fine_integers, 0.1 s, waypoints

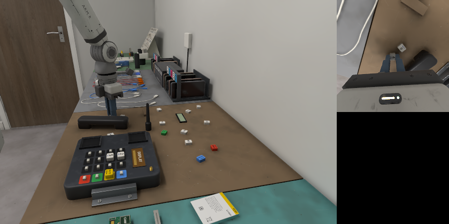R 490 236 19, 1 0 -100, 30 -95 0, 15. Base. Camera 370 -506 339, 39 83 -40, 90 -43 0
49041,23577,1893,-31024,-4840,-89,1502,0,0,0

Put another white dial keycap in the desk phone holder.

49007,23560,4575,-31065,-4760,-98,1071,-75,0,0
